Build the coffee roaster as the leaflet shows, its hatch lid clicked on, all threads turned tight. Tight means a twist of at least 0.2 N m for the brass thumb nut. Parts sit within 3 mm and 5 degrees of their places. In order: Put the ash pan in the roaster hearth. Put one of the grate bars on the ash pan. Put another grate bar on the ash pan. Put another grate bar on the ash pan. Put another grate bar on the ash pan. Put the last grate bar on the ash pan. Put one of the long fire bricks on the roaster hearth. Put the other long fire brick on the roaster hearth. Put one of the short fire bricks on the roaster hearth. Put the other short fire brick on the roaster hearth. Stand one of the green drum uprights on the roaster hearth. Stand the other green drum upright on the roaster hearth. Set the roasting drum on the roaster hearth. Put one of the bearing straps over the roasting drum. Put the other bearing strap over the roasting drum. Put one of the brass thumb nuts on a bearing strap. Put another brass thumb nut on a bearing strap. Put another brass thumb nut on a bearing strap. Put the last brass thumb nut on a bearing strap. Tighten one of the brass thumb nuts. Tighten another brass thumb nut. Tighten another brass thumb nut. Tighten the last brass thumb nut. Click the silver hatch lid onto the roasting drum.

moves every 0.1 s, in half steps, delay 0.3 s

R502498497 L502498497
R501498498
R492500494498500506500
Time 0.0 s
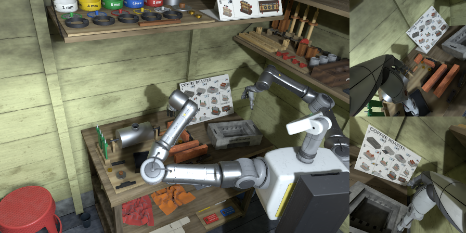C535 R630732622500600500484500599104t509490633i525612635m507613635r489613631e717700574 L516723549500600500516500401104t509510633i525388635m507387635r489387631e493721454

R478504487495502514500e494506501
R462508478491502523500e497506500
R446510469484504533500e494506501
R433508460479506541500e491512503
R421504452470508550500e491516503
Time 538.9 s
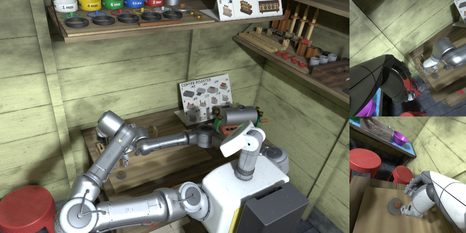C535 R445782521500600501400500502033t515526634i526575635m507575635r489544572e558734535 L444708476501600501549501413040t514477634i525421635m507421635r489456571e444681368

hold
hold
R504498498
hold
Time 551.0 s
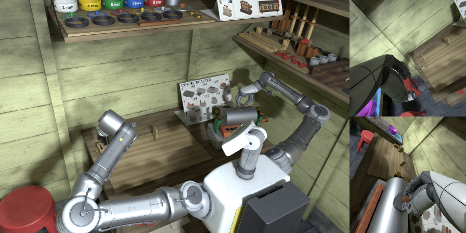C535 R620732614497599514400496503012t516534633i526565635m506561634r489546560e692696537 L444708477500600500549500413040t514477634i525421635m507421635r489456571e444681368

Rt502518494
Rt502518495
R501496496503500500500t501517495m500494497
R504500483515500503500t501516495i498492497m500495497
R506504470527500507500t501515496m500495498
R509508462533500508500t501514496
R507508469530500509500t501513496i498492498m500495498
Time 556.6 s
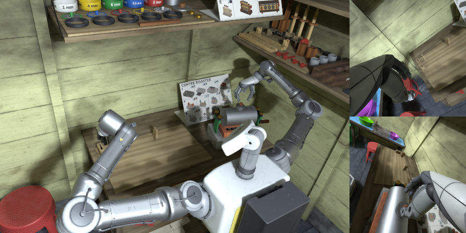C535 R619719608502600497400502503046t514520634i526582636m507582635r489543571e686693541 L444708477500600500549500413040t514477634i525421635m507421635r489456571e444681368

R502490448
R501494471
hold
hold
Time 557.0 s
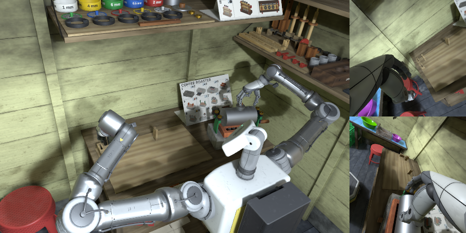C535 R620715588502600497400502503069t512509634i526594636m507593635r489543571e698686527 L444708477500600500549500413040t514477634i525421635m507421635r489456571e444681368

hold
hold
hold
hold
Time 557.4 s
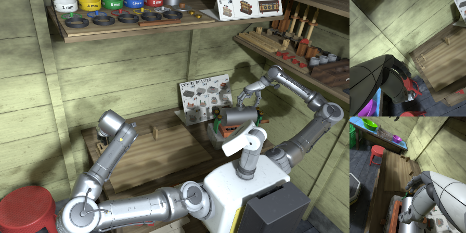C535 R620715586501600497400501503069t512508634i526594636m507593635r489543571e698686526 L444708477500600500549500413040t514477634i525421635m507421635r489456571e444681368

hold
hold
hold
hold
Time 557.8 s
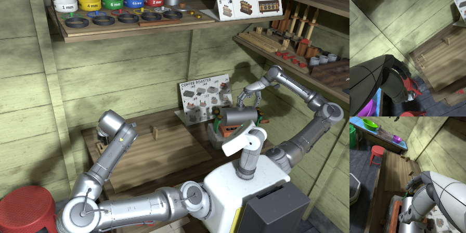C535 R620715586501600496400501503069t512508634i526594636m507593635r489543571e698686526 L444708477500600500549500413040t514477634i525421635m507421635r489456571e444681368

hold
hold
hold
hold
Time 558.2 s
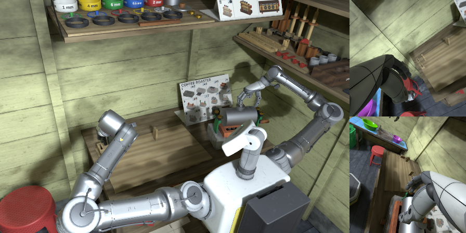C535 R620715586501600496400501503069t512508634i526594636m507593635r489543571e698686526 L444708477500600500549500413040t514477634i525421635m507421635r489456571e444681368

done
